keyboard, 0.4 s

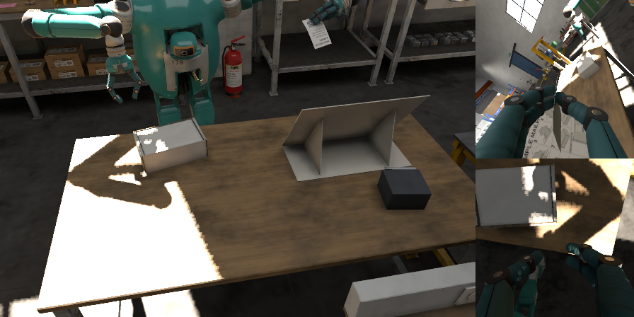R -396 712 1151, 7 98 -20, -93 -1 -38, 35, tips 0 -27 145, 12 26 147, -12 26 147. L 275 528 1362, -72 14 -69, -28 84 46, 0, tips 0 8 145, 12 -5 145, -12 -5 147. Base. Camera 902, 0 66 75, 100 0 0

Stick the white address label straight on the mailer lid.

R> d66 f9 s67 q5 j1 L> a89 f28 s44 i1 e1 j1
